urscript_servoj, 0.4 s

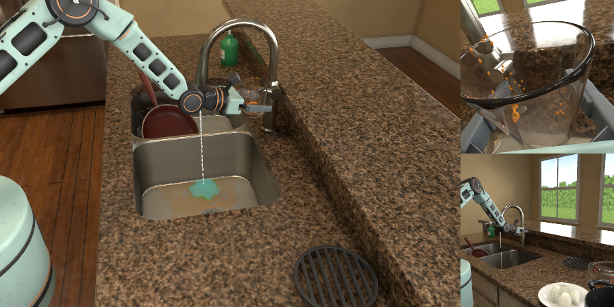R joints 7 56 -18 92 -160 39 4, 771 -331 157, 79 -56 -26, -57 -82 0, 74. Torso joints 251. Camera -175 -826 764, 67 43 -60, 54 -84 1
servoj([0.1278, 0.9796, -0.3180, 1.6026, -2.7975, 0.6796, 0.0669])
rq_move(20)
set_torso([0.251])

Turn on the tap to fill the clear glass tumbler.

servoj([0.0636, 0.9373, -0.2990, 1.8216, -2.7641, 0.8488, 0.0829])
rq_move(77)
